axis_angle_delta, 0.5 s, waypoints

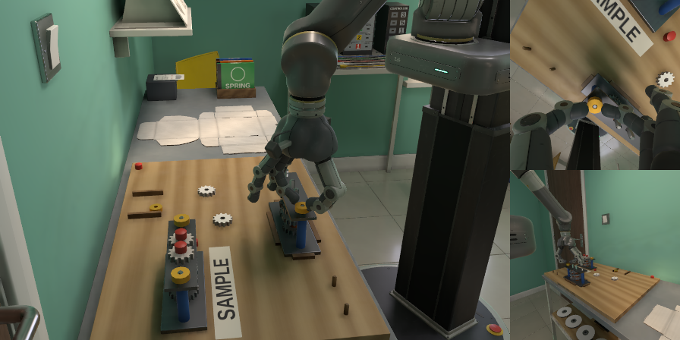R 547 139 118, 0 0 -100, 28 -96 0, 19, tips 0 -22 158, 30 94 176, 0 20 161, -30 98 175. Base. Camera 1016 761 555, -46 -78 -43, -86 51 0

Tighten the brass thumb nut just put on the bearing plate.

position: 0.0 0.0 0.0; rotation: 0.00 0.00 1.00 22.0; gripper: 2.6; thumb: 0.0 -0.4 0.0; index: 0.0 0.7 -0.3; middle: 0.0 0.4 0.0; ring: 0.0 0.6 -0.3
base: 0.0 0.0 -0.1
